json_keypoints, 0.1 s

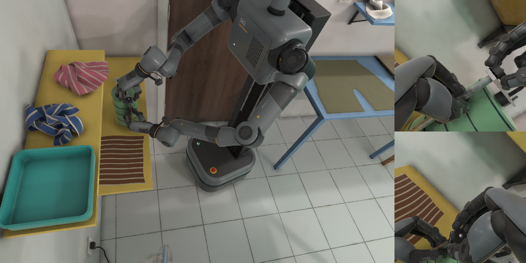R 619 -68 231, 5 -1 -100, 99 -12 5, 23, tips 16 23 123, 25 61 125, 6 65 126, -14 43 56. L 617 -77 148, 2 -100 1, -100 -2 0, 0, tips 17 -42 123, 24 -53 124, 6 -51 123, -13 -55 120. Base. Camera 769 619 1026, -36 -45 -82, -88 45 14
{"right": {"points": [613.2, -66.9, 350.5, 597.7, -65.5, 229.5, 640.7, -70.6, 231.7], "thumb": [15.7, 23.1, 123.2], "index": [24.7, 60.7, 124.8], "middle": [5.6, 65.1, 126.0], "ring": [-13.6, 43.0, 56.2]}, "left": {"points": [614.3, 42.9, 147.1, 607.0, -77.3, 148.4, 627.0, -76.8, 148.4], "thumb": [17.2, -41.6, 122.6], "index": [24.0, -52.8, 124.1], "middle": [5.6, -51.2, 123.4], "ring": [-13.3, -55.4, 120.1]}, "base": [0.0, 0.0, 0.000]}

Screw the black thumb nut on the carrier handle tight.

{"right": {"points": [612.9, -67.8, 349.9, 588.4, -65.6, 228.6, 648.6, -72.8, 231.5], "thumb": [16.5, 17.7, 123.2], "index": [26.3, 76.4, 123.8], "middle": [5.6, 75.0, 124.5], "ring": [-13.6, 40.2, 63.0]}, "left": {"points": [614.3, 44.5, 147.7, 607.1, -75.7, 148.7, 627.1, -75.2, 148.7], "thumb": [23.1, -64.6, 112.3], "index": [23.0, -35.8, 116.1], "middle": [5.6, -52.6, 124.8], "ring": [-13.3, -50.9, 118.0]}}
